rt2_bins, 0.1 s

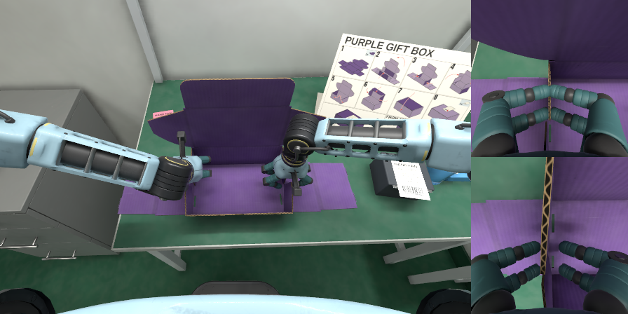R 422 -140 42, 0 -1 -100, -3 100 -1, 21, tips 19 -18 109, 19 19 109, -19 20 109, -19 -20 109. L 458 124 79, 60 1 -80, 2 -100 1, 0, tips 19 5 108, 19 -5 107, -19 -7 108, -19 7 108. Base. Head 0 57. Camera 123 0 641, 54 0 -84, 0 -100 0

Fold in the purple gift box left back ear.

0 128 128 128 128 128 128 227 128 129 128 128 127 128 128 126 128 128 130 128 128 128 128 128 128 128 255 128 128 128 128 128 128 128 128 128 128 128 128 128 128 128 128 128
